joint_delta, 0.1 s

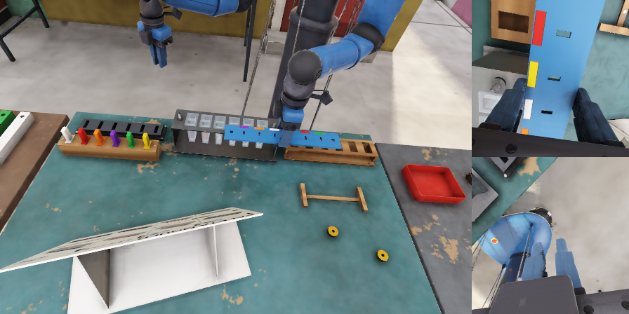R joints 23 -5 115 0 -110 -22, 369 -340 191, 0 0 -100, -3 -100 0, 16. L joints -14 -6 108 0 -101 -47, 386 138 147, 0 1 -100, 88 48 1, 57. Torso joints 845. Base. Camera 929 257 692, -56 -27 -78, -52 85 8

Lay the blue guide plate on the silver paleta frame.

R501500500500500500500 L421531468504501579492 B500500500
